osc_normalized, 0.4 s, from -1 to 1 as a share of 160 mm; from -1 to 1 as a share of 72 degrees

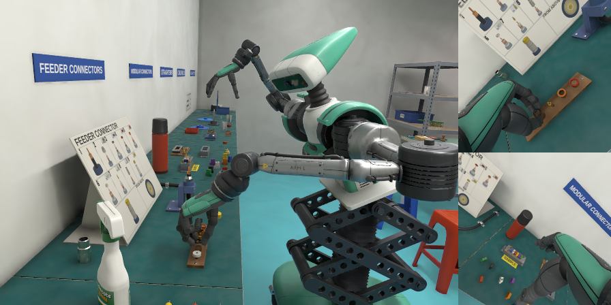R 465 -305 988, 0 0 -100, 100 0 0, 96, tips 15 -12 123, 21 106 124, 4 106 125, -13 107 122, -28 104 102. L 533 367 700, -1 1 -100, -97 26 1, 11, tips 15 -34 125, 23 -61 126, 6 -61 126, -10 -40 61, -21 -39 55. Camera 519 1041 1075, -7 -97 -24, -100 6 5

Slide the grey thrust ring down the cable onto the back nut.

[0.000, 0.000, 0.000, 0.000, 0.000, 0.000, -1.00, 0.000, 0.000, 0.000, 0.000, 0.000, 0.000, 0.000, 0.000, 0.000, 0.000, 0.000, 0.000, 0.000, 0.000, 0.000, 0.050, -0.337, 0.301, 0.003, -0.006, 0.001, 1.00, 0.000, 0.000, 0.000, 0.000, 0.000, 0.000, 0.000, 0.000, 0.000, 0.000, -0.006, -0.008, -0.002, -0.002, -0.008]
